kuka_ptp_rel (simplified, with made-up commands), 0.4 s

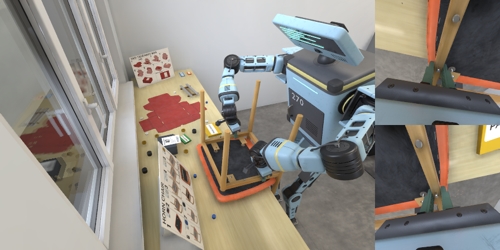R joints 109 29 -122 102 99 -64 67, 396 -148 84, -23 0 -97, 1 -100 0, 18. L joints 111 34 -123 104 98 -64 65, 393 182 84, -23 0 -97, 1 -100 0, 18. Torso joints 472. Base. Camera 854 724 945, -14 -77 -62, -97 23 -6

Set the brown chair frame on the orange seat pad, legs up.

R: PTP_REL {A1 -1.05, A2 -0.31, A3 -0.25, A4 -0.83, A5 -0.87, A6 0.68, A7 -0.11}
R: GRIP(0.0)
L: PTP_REL {A1 -0.90, A2 -0.57, A3 -0.56, A4 -0.85, A5 -0.72, A6 1.05, A7 -0.02}
L: GRIP(0.0)
SET_torso({t1 -1.2})
